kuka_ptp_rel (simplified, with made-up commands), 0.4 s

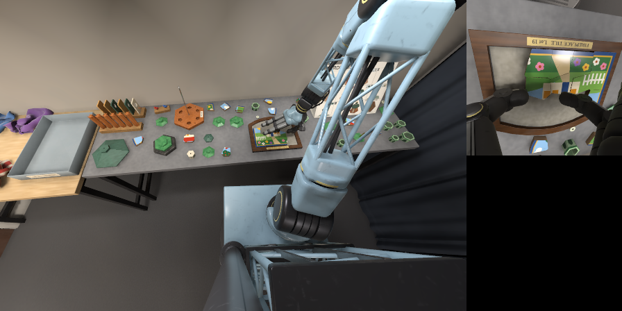R joints 15 29 -5 127 26 34 -136, 531 -104 58, -4 23 -97, -6 97 23, 48, tips 0 -37 158, 30 125 157, 0 34 160, -30 122 159. Torso joints 472. Base. Head -2 63. Camera 3 201 803, 45 -1 -89, -3 -100 0

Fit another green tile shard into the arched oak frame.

PTP_REL {A1 -7.23, A2 0.87, A3 6.30, A4 -3.67, A5 -14.82, A6 -1.86, A7 31.01}
GRIP(48.1)
